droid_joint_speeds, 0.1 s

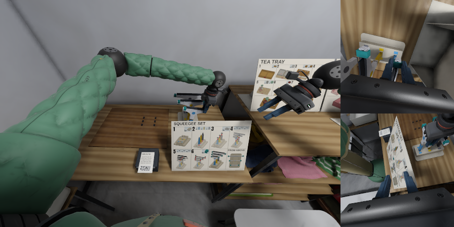R joints 111 86 -104 128 -54 72 124, 532 -350 375, -5 61 -79, 100 9 0, 36. L joints 96 11 -103 94 95 -84 -3, 717 -156 216, -1 10 -99, -100 -8 0, 22. Torso joints 692. Base. Camera 143 2 697, 73 8 -68, 11 -99 -1

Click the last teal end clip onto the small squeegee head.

[0.00, 0.00, 0.00, 0.00, 0.00, 0.00, 0.00, 0.68, 0.07, 0.02, 0.08, 0.01, 0.07, -0.09, -0.02, 1.00, 0.001, 0.000, 0.000, 0.00]
